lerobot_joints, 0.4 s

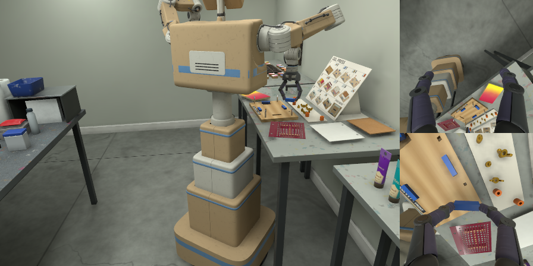R joints 109 33 -125 127 -61 -2 -99, 300 -250 928, 0 -1 -100, 12 -99 0, 44, tips 0 -30 146, 0 31 147. L joints 144 42 -143 89 -79 37 -64, 392 429 1131, 0 0 -100, 99 -12 0, 126, tips 0 75 146, 0 -74 147. Torso joints 555. Base. Camera -1214 -738 1412, 74 54 -40, 57 -82 -6
{"right_j1.pos": 108.9, "right_j2.pos": 33.5, "right_j3.pos": -125.4, "right_j4.pos": 127.0, "right_j5.pos": -61.3, "right_j6.pos": -2.1, "right_j7.pos": -98.6, "right_grip.pos": 35, "right_thumb_x.pos": 0.0, "right_thumb_y.pos": -30.0, "right_thumb_z.pos": 145.8, "right_index_x.pos": 0.0, "right_index_y.pos": 30.7, "right_index_z.pos": 146.5, "left_j1.pos": 143.7, "left_j2.pos": 41.9, "left_j3.pos": -142.7, "left_j4.pos": 89.5, "left_j5.pos": -79.3, "left_j6.pos": 36.6, "left_j7.pos": -63.5, "left_grip.pos": 100, "left_thumb_x.pos": 0.0, "left_thumb_y.pos": 74.6, "left_thumb_z.pos": 146.0, "left_index_x.pos": 0.0, "left_index_y.pos": -74.0, "left_index_z.pos": 146.6, "t1.pos": 554.5, "forward.pos": 0.0, "left.pos": 0.0, "turn_left.pos": 0.0}

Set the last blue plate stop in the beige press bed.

{"right_j1.pos": 108.9, "right_j2.pos": 34.0, "right_j3.pos": -125.6, "right_j4.pos": 133.5, "right_j5.pos": -61.4, "right_j6.pos": -4.9, "right_j7.pos": -107.0, "right_grip.pos": 23, "right_thumb_x.pos": 0.0, "right_thumb_y.pos": -13.4, "right_thumb_z.pos": 141.1, "right_index_x.pos": 0.0, "right_index_y.pos": 7.3, "right_index_z.pos": 139.3, "left_j1.pos": 143.7, "left_j2.pos": 41.9, "left_j3.pos": -142.7, "left_j4.pos": 89.5, "left_j5.pos": -79.3, "left_j6.pos": 36.6, "left_j7.pos": -63.5, "left_grip.pos": 100, "left_thumb_x.pos": 0.0, "left_thumb_y.pos": 74.6, "left_thumb_z.pos": 146.0, "left_index_x.pos": 0.0, "left_index_y.pos": -74.0, "left_index_z.pos": 146.6, "t1.pos": 554.5, "forward.pos": 0.1, "left.pos": -0.1, "turn_left.pos": 0.0}
